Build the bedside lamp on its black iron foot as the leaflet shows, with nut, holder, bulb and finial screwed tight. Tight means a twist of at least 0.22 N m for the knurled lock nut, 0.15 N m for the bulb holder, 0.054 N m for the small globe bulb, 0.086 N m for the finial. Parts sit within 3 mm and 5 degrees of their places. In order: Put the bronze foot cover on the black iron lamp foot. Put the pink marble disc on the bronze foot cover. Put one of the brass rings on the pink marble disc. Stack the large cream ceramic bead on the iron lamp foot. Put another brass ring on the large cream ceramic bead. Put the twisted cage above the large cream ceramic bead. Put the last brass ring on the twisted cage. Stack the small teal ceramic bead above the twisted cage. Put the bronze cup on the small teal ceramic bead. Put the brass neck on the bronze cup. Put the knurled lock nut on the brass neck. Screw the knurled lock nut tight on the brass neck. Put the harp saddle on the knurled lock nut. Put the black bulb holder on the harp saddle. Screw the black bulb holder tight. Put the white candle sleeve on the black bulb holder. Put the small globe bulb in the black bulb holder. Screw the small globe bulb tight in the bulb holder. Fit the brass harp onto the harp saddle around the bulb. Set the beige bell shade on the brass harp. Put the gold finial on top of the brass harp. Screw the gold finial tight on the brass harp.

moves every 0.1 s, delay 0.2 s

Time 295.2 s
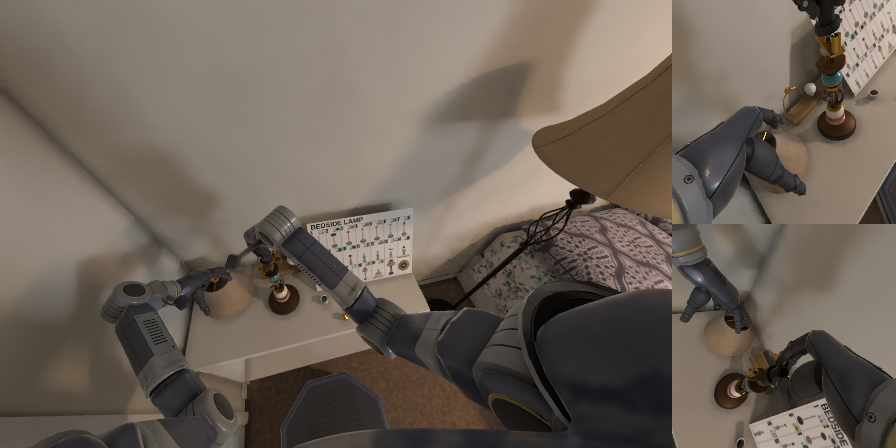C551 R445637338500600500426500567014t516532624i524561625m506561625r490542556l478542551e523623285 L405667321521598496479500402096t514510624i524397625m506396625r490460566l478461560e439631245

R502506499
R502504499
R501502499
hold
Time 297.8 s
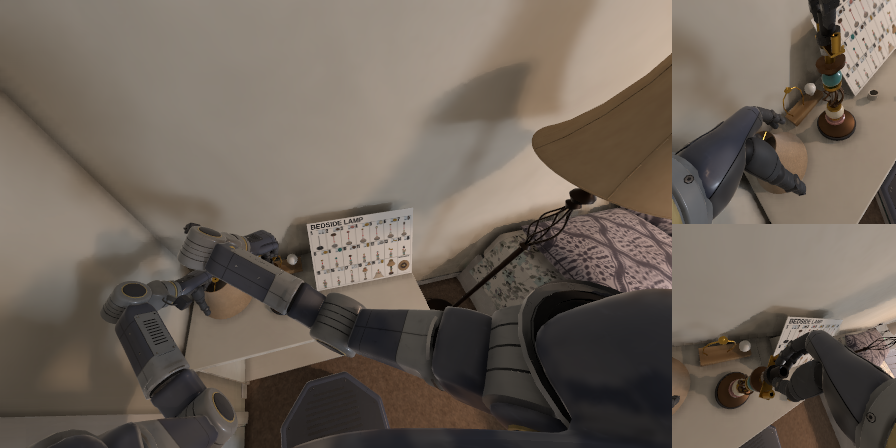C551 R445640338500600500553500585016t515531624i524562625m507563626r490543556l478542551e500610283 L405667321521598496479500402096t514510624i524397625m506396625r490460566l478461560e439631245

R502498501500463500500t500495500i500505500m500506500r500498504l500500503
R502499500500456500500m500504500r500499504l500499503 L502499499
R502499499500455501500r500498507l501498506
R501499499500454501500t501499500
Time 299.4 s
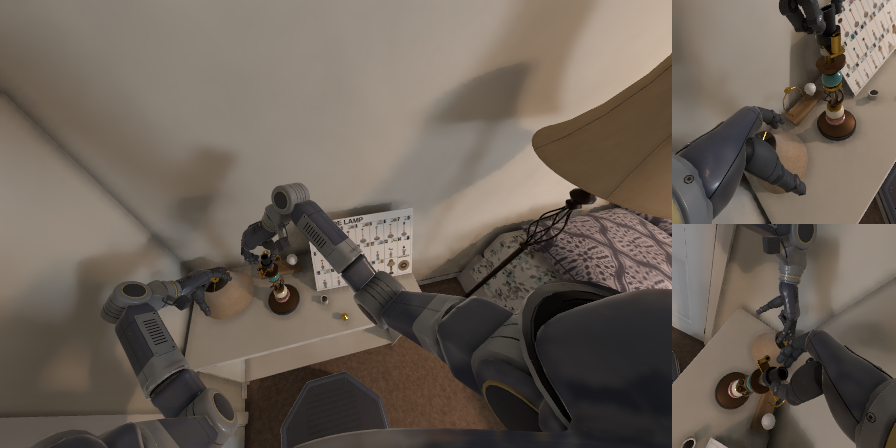C551 R445640338501600500403501475029t515525624i524569625m507569626r490541566l478540559e521614298 L405668321521598496479500402096t514510624i524397625m506396625r490460566l478461560e439631244

R501499499500457500500
R501498498500474500500
hold
R503499498500499500500
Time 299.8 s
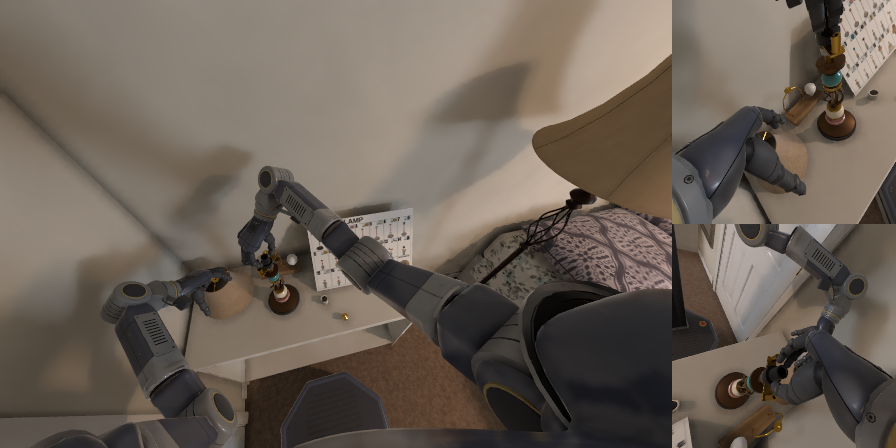C551 R445640338500600500440500420029t515525624i524569625m507569626r490541566l478540559e512597309 L405668321521598496479500402096t514510624i524397625m506396625r490460566l478461560e439631244

R503499499
hold
Rt500505500i500496500m500495500
Ri500495500m500494500
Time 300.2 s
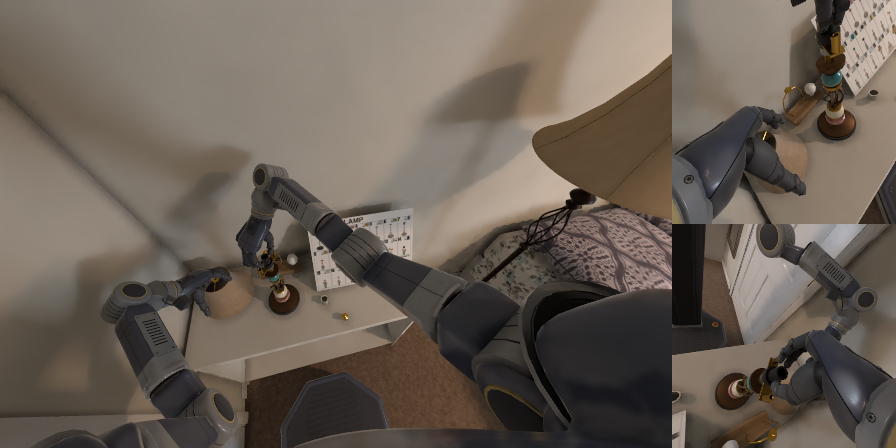C551 R445640338500600500447500415029t515525624i524569625m507569626r490541566l478540559e510595310 L405667321521598496479500402096t514510624i524397625m506396625r490460566l478461560e439631244

Rt500505500m500494500
Rt500505500i500495500m500494500
Rt500499500i500495500m500494500
Rt500499500i500495500m500494500
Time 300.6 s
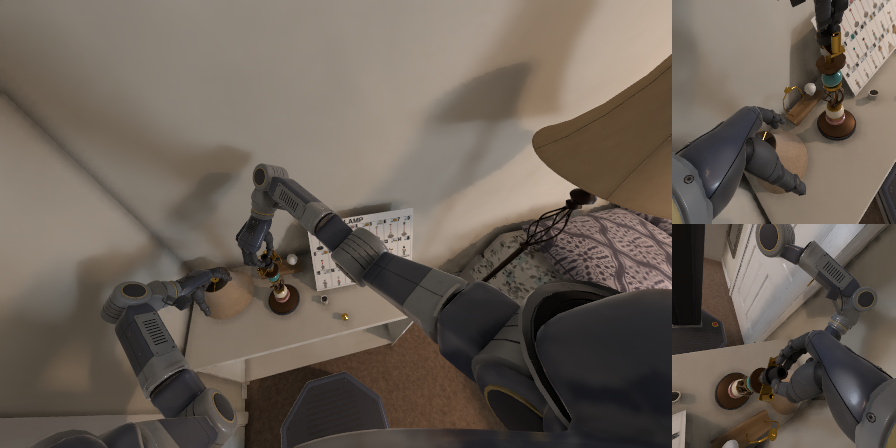C551 R445640338500600500446500416021t515528625i524564625m507564626r490541566l478540559e510595310 L405668321521598496479500402096t514510624i524397625m506396625r490460566l478461560e439631244

Rm500499499
Rt500508498i499499499m499498498
Rt501513497i499498499m499497498r500500497l501500498
Rt501514496m499495498
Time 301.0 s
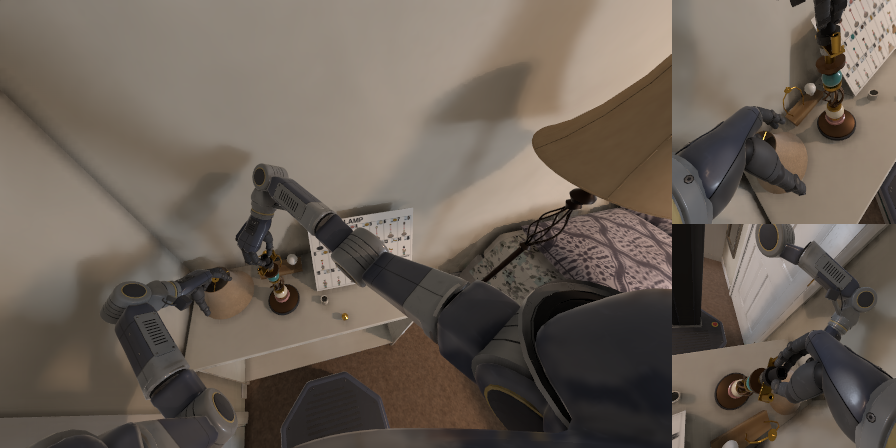C551 R445640338500600500446500416017t515527625i524560626m507559626r490541566l478540559e510595310 L405667321521598496479500402096t514510624i524397625m506396625r490460566l478461560e439631244

Rt501510498i499497499m500496499r500500497l501500497
Ri499496499r500500497
Rt500508498l500500498
Rt500509498r500500497l500500498
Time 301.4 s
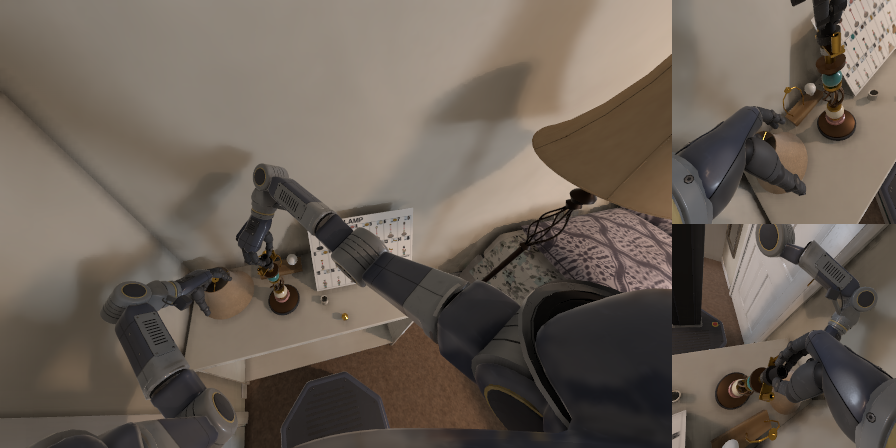C551 R445640338500600500446500416015t515531624i524561625m506560625r490540563l479540557e510595310 L405668321521598496479500402096t514510624i524397625m506396625r490460566l478461560e439631244

hold
Rm500496498r500501497l500501498
Rt501510497l500501498
Rr500501497l500501498
R501500499500503500500i499495498l500501498
R501500499500519500500r500501498
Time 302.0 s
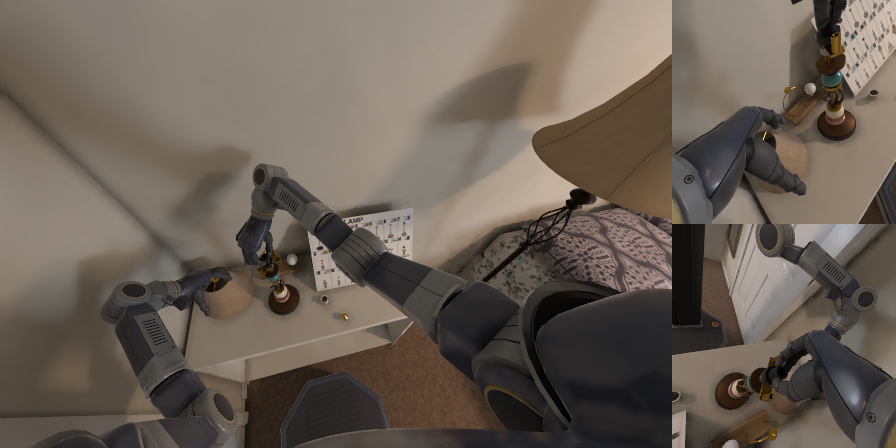C551 R445640338500600500446500416015t515530625i524561625m506560625r490541559l478541553e510595310 L405668321521598496479500402096t514510624i524397625m506396625r490460566l478461560e439631244

R501500499500536500500t500511497
R501499499500544501500r499501499
R501500499501546501500t501513497m500495498r499501499
R501500499500546500500
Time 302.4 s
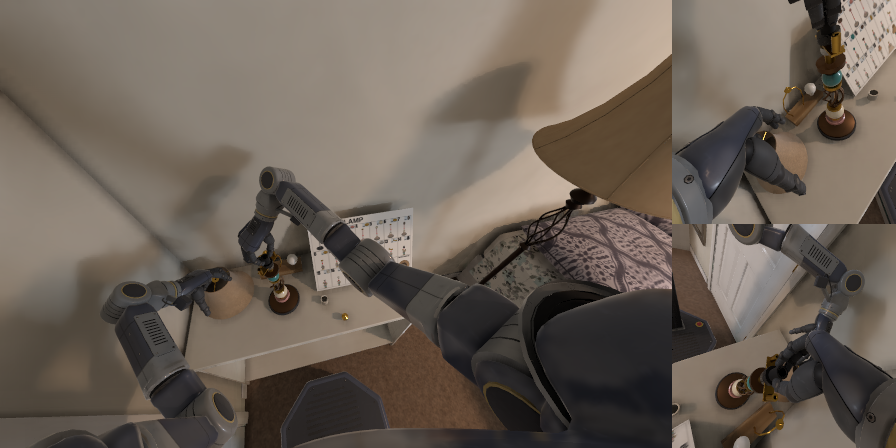C551 R445640338501600500425500434015t515530624i523560625m506559625r490542556l478542551e516603306 L405668321521598496479500402096t514510624i524397625m506396625r490460566l478461560e439631244

R500500499500546500500t503512497
R500500499500546500500
R500500499500546500500
R500500499500545500500
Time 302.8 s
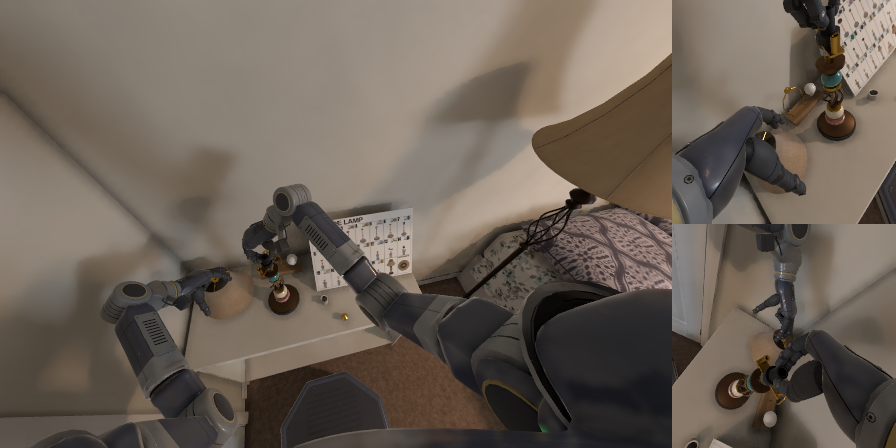C551 R445640338500600500401500489014t514531624i523560625m506560625r490543556l478542551e524618294 L405667321521598496479500402096t514510624i524397625m506396625r490460566l478461560e439631244

R500500499500545500500
R500500499501546499500
R500500499501546499500
R500500499500545499500
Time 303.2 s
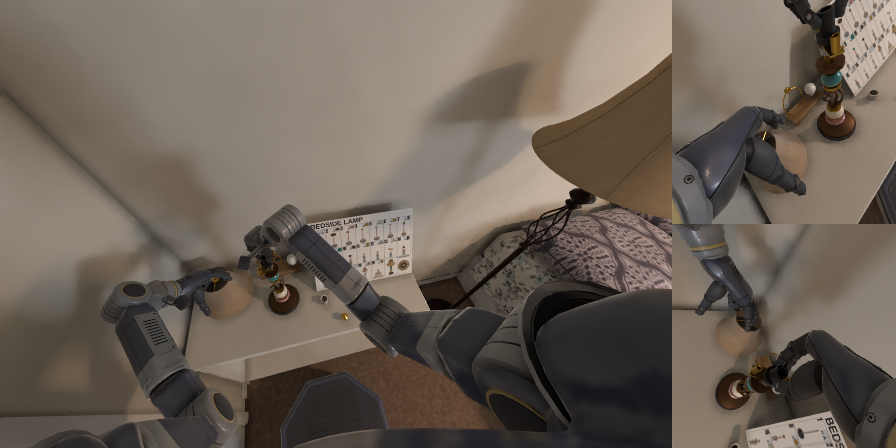C551 R445640338499600499422500562014t514530624i523560625m507560625r490543556l478542551e524623285 L405667321521598496479500402096t514510624i524397625m506396625r490460566l478461560e439631245

R500500499500546499500
R500499499500546499500
R500499499500546499500
R500500500500546499500
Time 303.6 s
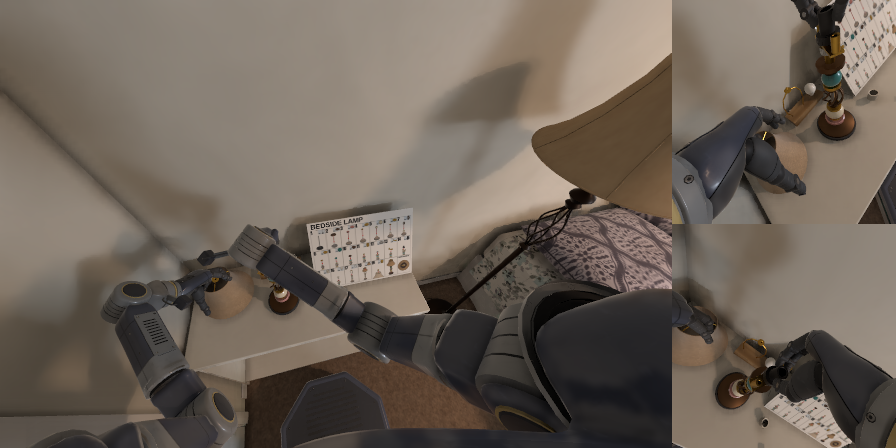C551 R445640338500600499480500598014t514530624i523560625m507560625r490543556l478542551e516621282 L405667321521598496479500402096t514510624i524397625m506396625r490460566l478461560e439631245

R500499499501543499500
R501499499501526499500t504513497
R501499499500509499500
hold
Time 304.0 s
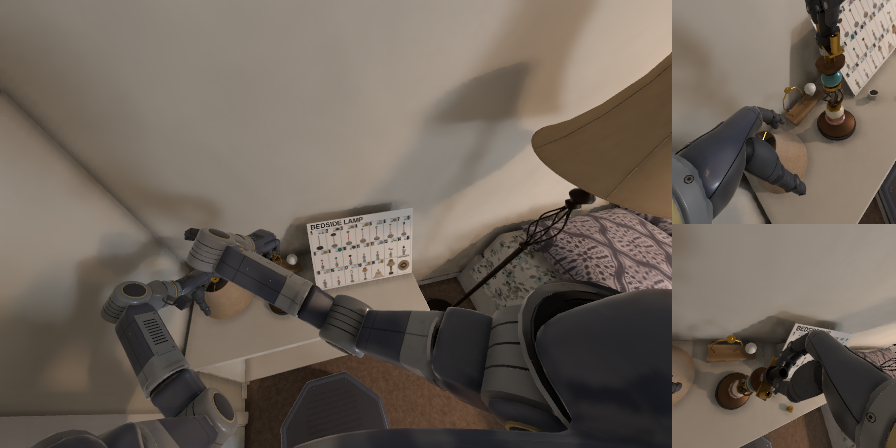C551 R445640338500600500546500589014t513530624i523560625m507560625r490543556l478542551e502612283 L405667321521598496479500402096t514510624i524397625m506396625r490460566l478461560e439631245

hold
R500499500t504509497i500496499m500496498
R500499500499499500500t501503499i500499499m500499499
Rt500499500i500501500m500501500
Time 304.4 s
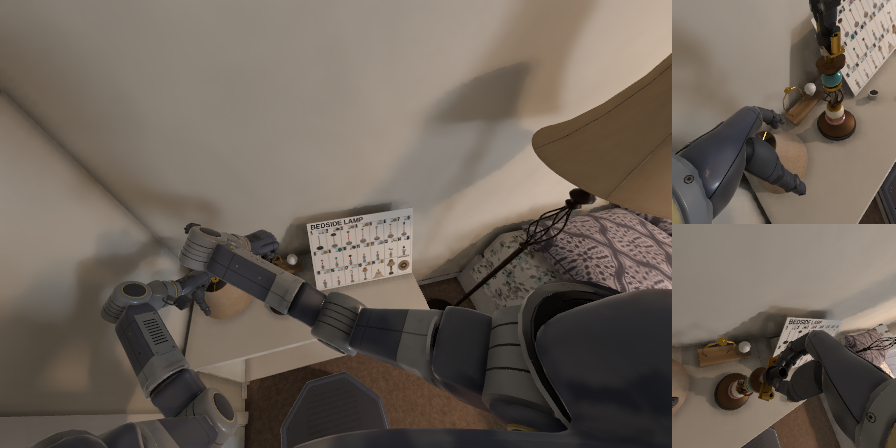C551 R446640338500600501553500585014t514531625i523560625m507560625r490543556l478542551e500610283 L405667321521598496479500402096t514510624i524397625m506396625r490460566l478461560e439631245

R500499500500497500500t500498500i499502500m500502500
R500499500500481500500t500497500i500504500m500503500
R501500499499463499500t500496500i500505500m500504500
R502500498500455499500t501495500i500505500m500508500r500500503l500499502
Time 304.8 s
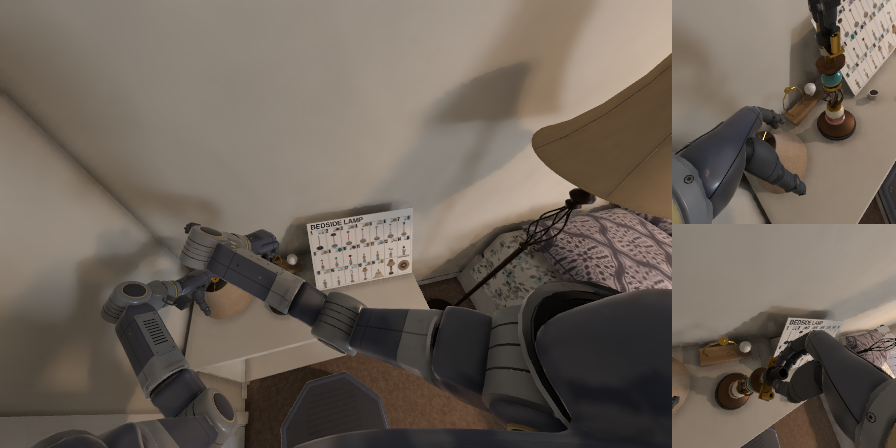C551 R445640338500600500552500585017t513529625i524561625m506561625r490543556l478542551e501610283 L405668321521598496479500402096t514510624i524397625m506396625r490460566l478461560e439631245

R502500498500454500500t501497500i500504501m500506500r500499504l501498505
R502500499500455501500t501499500r500498507l500499504
R501499499500455501500t501501500r500499504
R500499499500454500500r500501503l500500502
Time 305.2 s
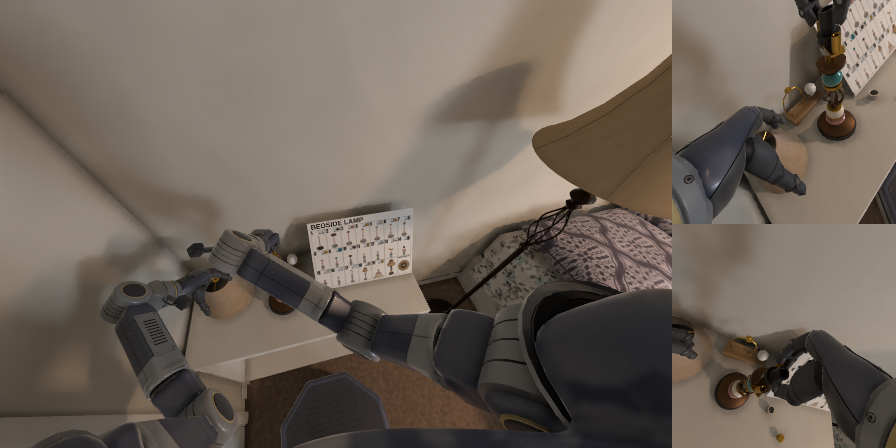C551 R445640338500600500492500600029t514524625i523567625m507569625r490542558l478540553e514620282 L405667321521598496479500402096t514510624i524397625m506396625r490460566l478461560e439631245

R500500499500454500500r500500502
R501500499499455500500
R502500499499455500500r500500502l501500502
R502500499499454500500r500500502
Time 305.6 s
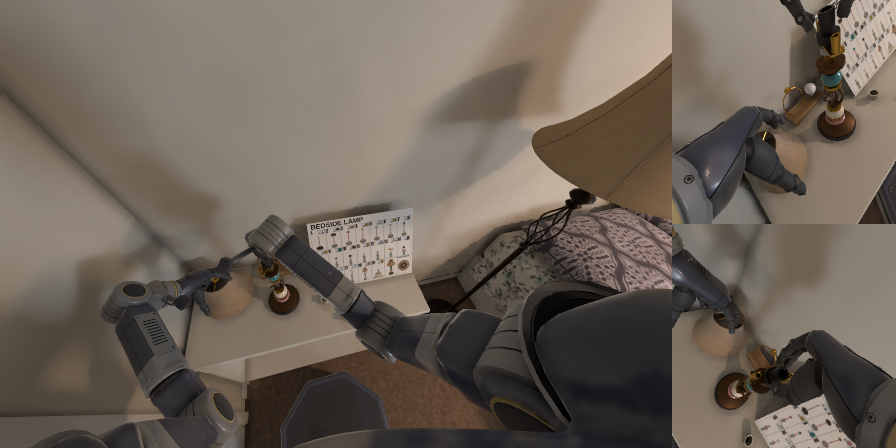C551 R445640338500600500436500577029t515525625i524568626m507569625r490542563l478540556e523623283 L405668321521598496479500402096t514510624i524397625m506396625r490460566l478461560e439631245

R501499499499454501500
R501499500499454501500r500499501l500499501
R501499500500454500500
R502499499500454500500
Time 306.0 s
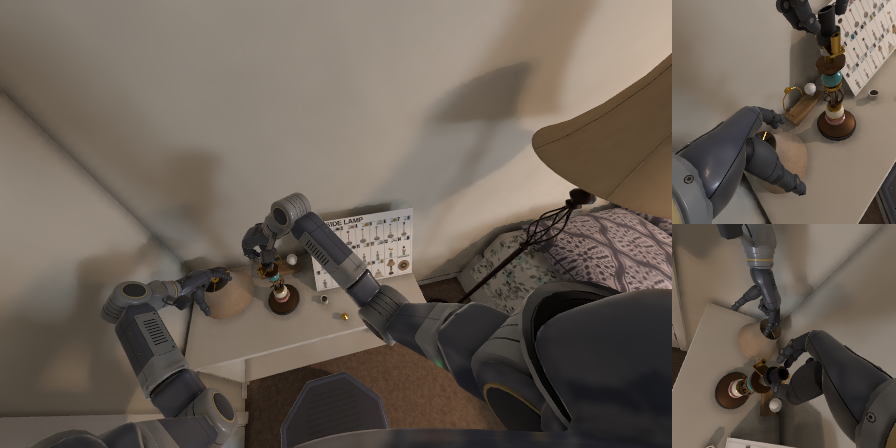C551 R445640338500600500400500510029t515525625i524568626m507569625r490541565l479540559e524619292 L405667321521598496479500402096t514510624i524397625m506396625r490460566l478461560e439631245

R502499498499454500500
R502499498499455500500
R501499499500458500500
R502498499500474501500
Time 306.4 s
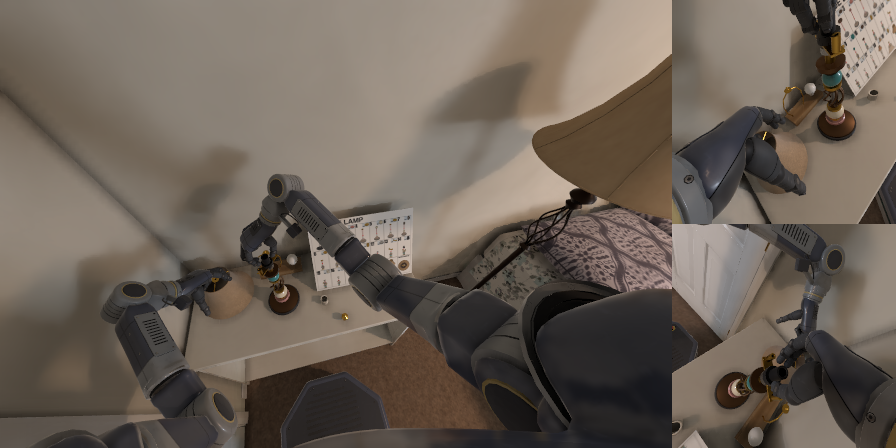C551 R445640338500600500418500443029t515525625i524568626m507569625r490540566l478539559e518607305 L405668321521598496479500402096t514510624i524397625m506396625r490460566l478461560e439631244

hold
R502500498500499500500
hold
hold
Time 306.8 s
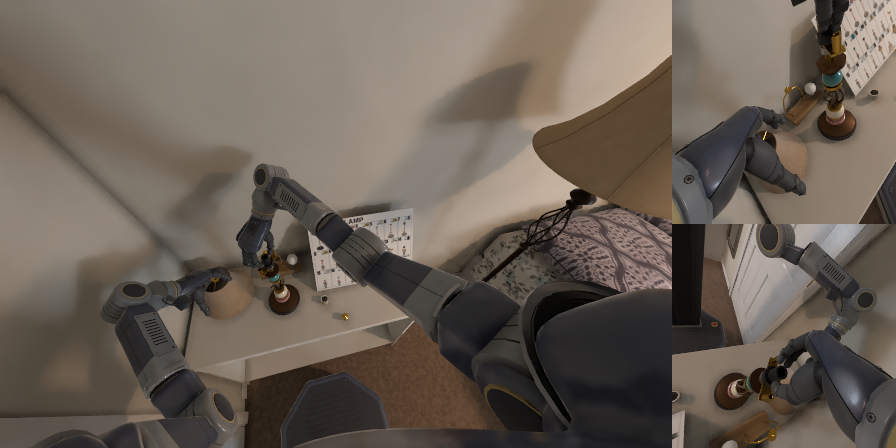C551 R445640338500600500447500415029t515525625i524568626m507569625r490540566l478539559e511595310 L406668321521598496479500402096t514510624i524397625m506396625r490460566l478461560e439631244

Rt500505500i500495500m500496500
Rt500506500i500494500m500495500
Ri500494500m500495500
R502499499t500500499i500493500m500495500
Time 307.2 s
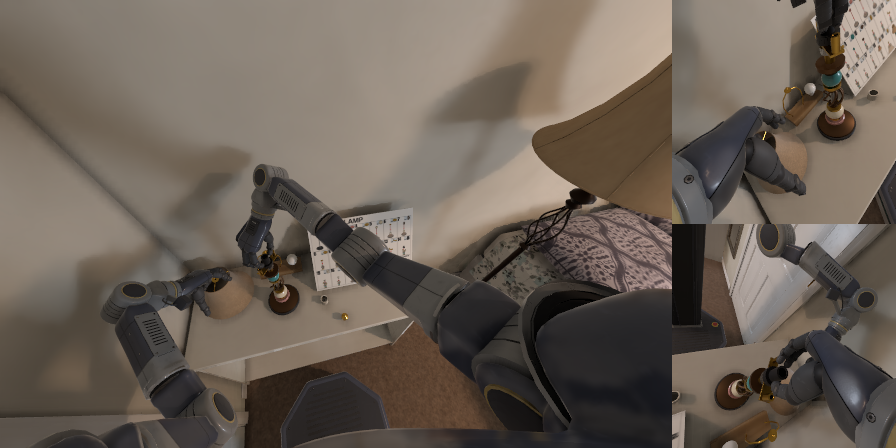C551 R445640338500600500447500415028t515526625i524568626m507569625r490540566l478539559e510595310 L405668321521598496479500402096t514510624i524397625m506396625r490460566l478461560e439631244

Rt500499500i500494500m500495500
Ri500497500m500495500
Ri500499499m500495500
Rm500495500
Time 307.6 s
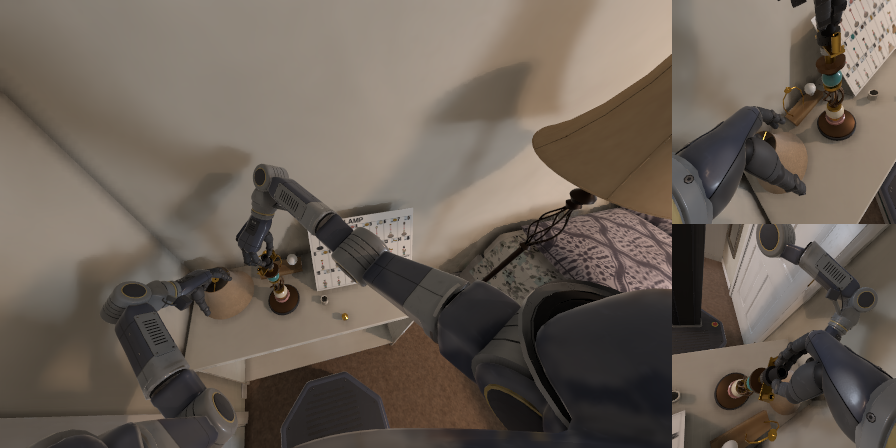C551 R445640338500600500447500415019t515528624i524561626m507563625r490540566l478539559e510595310 L405668321521598496479500402096t514510624i524397625m506396625r490460566l478461560e439631244

Rt500503499i500496499m500499499
Rt501507498i499494499m500498498
Rt501511497i499492498m499496497r500500497l501501498
Rt501511498m499495498
Rt501508499i499494498r500500497l501501497
Ri498494498m500496499r500500497
Rt501508498l500500498
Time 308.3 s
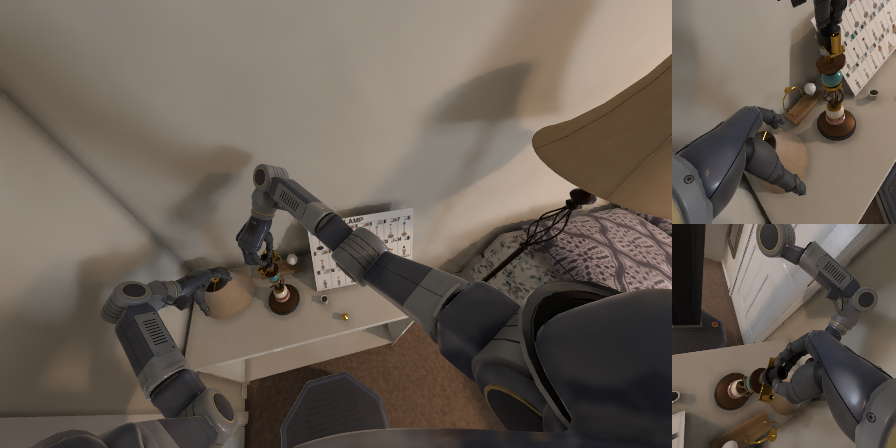C551 R445640338500600500447500415015t515529624i524559626m506559625r490540564l479539558e511595310 L405668321521598496479500402096t514510624i524397625m506396625r490460566l478461560e439631244

Rr500500497l500500498
hold
Ri499493498r500501497l501501498
hold
Rr500501498l500501498
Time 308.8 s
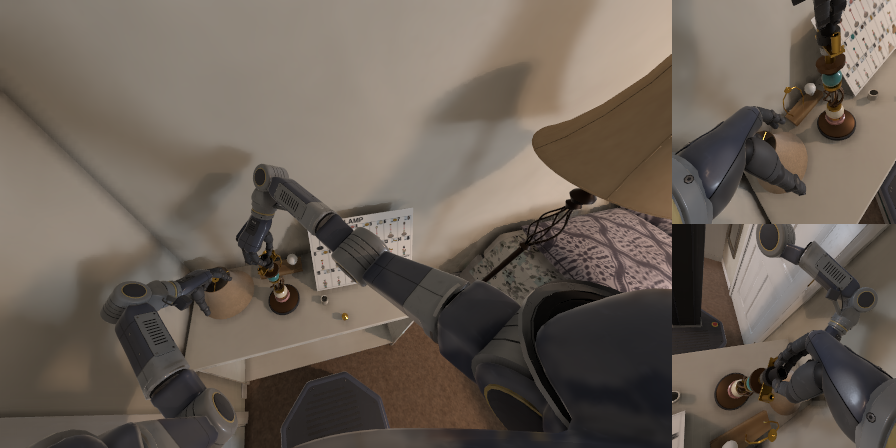C551 R445640338500600500447500415015t515529624i524559626m506558625r490540560l479540554e511595310 L405668321521598496479500402096t514510624i524397625m506396625r490460566l478461560e439631244

R502499499500503500500
R501500499500519500500
R501500500500536500500r500501499l500500499
R502500499500544500500
R502500499500546500500t501510497i498493497r500501499
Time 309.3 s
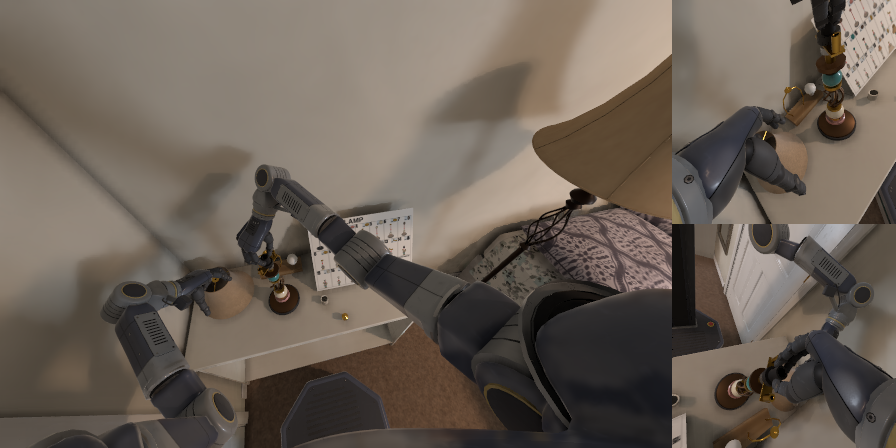C551 R445640338500600500437500423014t515529624i524559626m506558625r490541558l478541552e513599309 L405668321521598496479500402096t514510624i524397625m506396625r490460566l478461560e439631244

R501500499500546500500t502511497i498492497m500496498r500501499
R501500499501546500500t503512497l500501499e511526469
R501500499501546500500
R501500499500545500500
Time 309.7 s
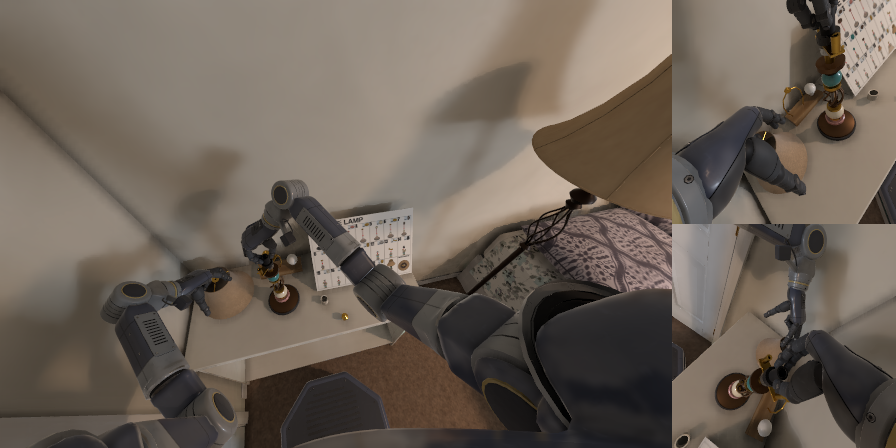C551 R445640338500600500402500480014t513529624i524558626m506558625r490542557l478541552e523615298 L405668321521598496479500402096t514510624i524397625m506396625r490460566l478461560e439631244

R501500499500545500500
R501500499500546500500
R501500498500546499500
R501500498500545499500
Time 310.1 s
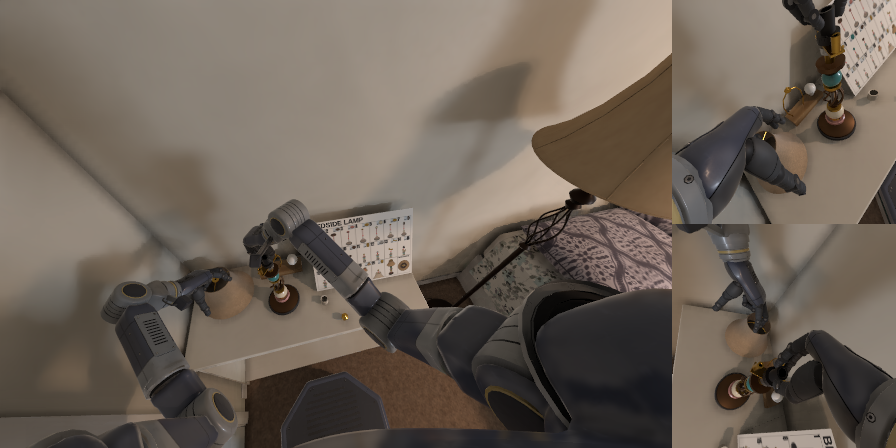C551 R445640338500600500412500547014t514529624i524558626m506558625r490543556l478542551e525623286 L405668321521598496479500402096t514510624i524397625m506396625r490460566l478461560e439631244

R500500498500545499500
R501500498500546499500
R501499498500546499500
R500499498500546499500
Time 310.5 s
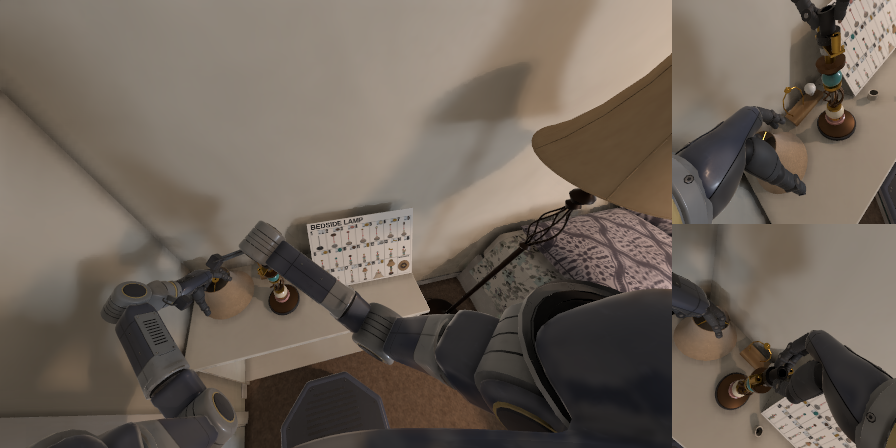C551 R445640338500600499463500593014t513529624i524558626m506558625r490543556l478542551e519622282 L405668321521598496479500402096t514510624i524397625m506396625r490460566l478461560e439631244

R500499499500546499500
R500499498500542499500t505512497i498491497
R500499498500526499500
R500499498500509499500
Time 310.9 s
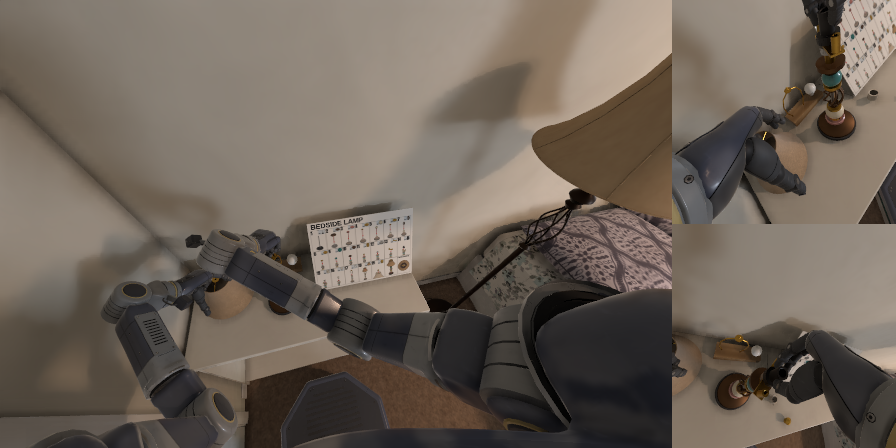C551 R445640339499600500531500595014t513529624i524558626m506558625r490543556l478542551e506615282 L405668321521598496479500402096t514510624i524397625m506396625r490460566l478461560e439631245

hold
hold
Rt504509498i499494498m500497499
R500499499t501503499i499498499m500499499
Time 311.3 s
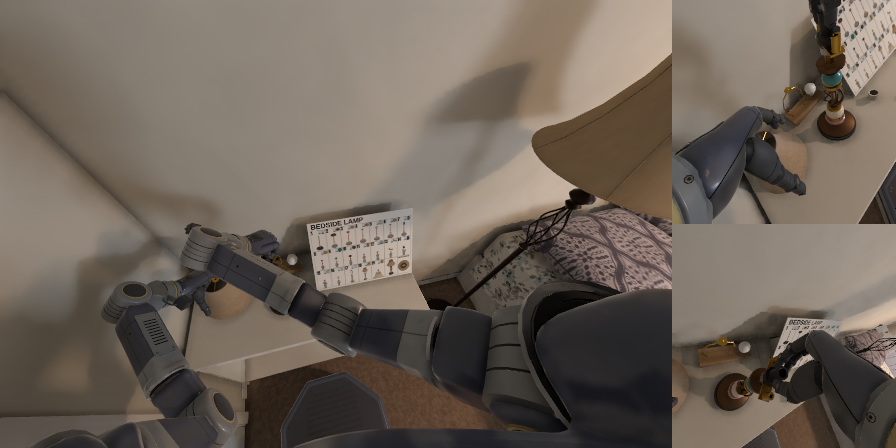C551 R446640338500600501553500585014t513529624i524558626m506559625r490543556l478542551e500610283 L405668321521598496479500402096t514510624i524397625m506396625r490460566l478461560e439631245

Rt500499500i500501500m500501500
R500499499500497500500t500498500i500502500m500502500
R500499499499481500500t500497500i500503500m500503500
R500500499499463500500t500496500i500504500m500504500
R501500499500455500500t501495500i500509500m500509500r500499502l501498503
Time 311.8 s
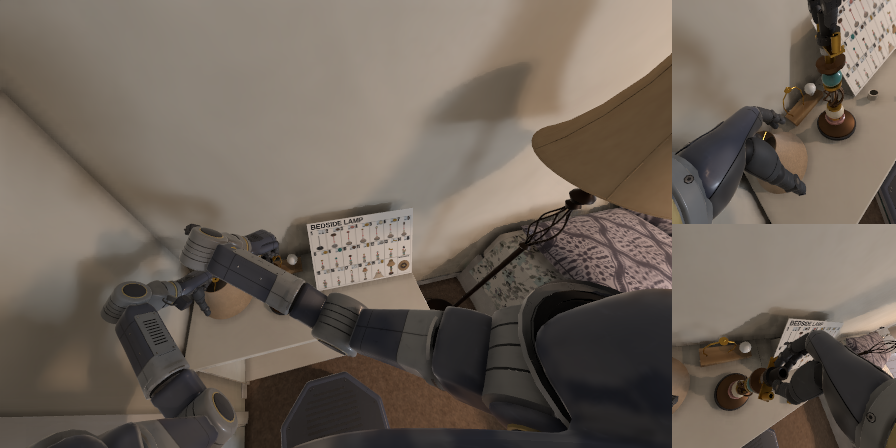C551 R445640338500600500548500588018t513527624i524560626m506561626r490543556l478542551e501610283 L405668321521598496479500402096t514510624i524397625m506396625r490460566l478461560e439631245

R502500498500454501500t501499500m500508500r500498506l501497505
R502500498500455501500m500504500r500499504l500499503
R501500499500455500500r500499503l500499505
R500499499500454500500t501501500i499500500r500500502
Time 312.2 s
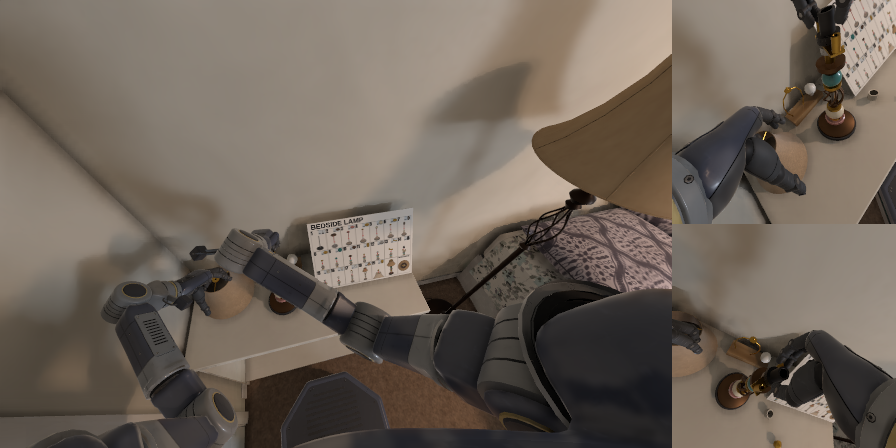C551 R445640338500600500483500598030t514524624i524569626m506570625r490541560l479540554e514620282 L405668321521598496479500402096t514510624i524397625m506396625r490460566l478461560e439631245

R501499499500454500500l501499504
R502500499500455500500r500500502
R501500499499455500500r500500502
R501500499499454500500r500500502l500500501
